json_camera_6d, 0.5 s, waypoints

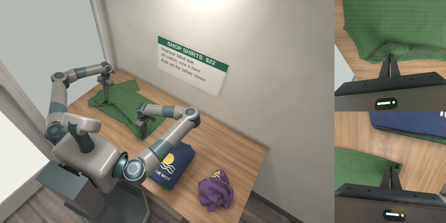R -172 147 1479, -4 63 78, -55 64 -54, 5. L -519 -131 1646, -18 81 55, 90 36 -23, 5. Base. Camera 1319, 4 -63 -78
{"right": {"position": [-0.172, 0.147, 1.479], "rotation": [0.837, 0.445, -0.318, -0.546, 0.640, -0.541], "gripper": 0.005}, "left": {"position": [-0.519, -0.131, 1.646], "rotation": [0.389, -0.457, 0.800, 0.904, 0.359, -0.234], "gripper": 0.005}, "base": [0.000, 0.000, 0.000]}

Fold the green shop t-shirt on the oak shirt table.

{"right": {"position": [-0.177, 0.154, 1.464], "rotation": [0.839, 0.443, -0.314, -0.542, 0.643, -0.541], "gripper": 0.006}, "left": {"position": [-0.546, -0.122, 1.568], "rotation": [0.407, -0.540, 0.737, 0.904, 0.354, -0.239], "gripper": 0.000}, "base": [0.000, 0.000, 0.000]}
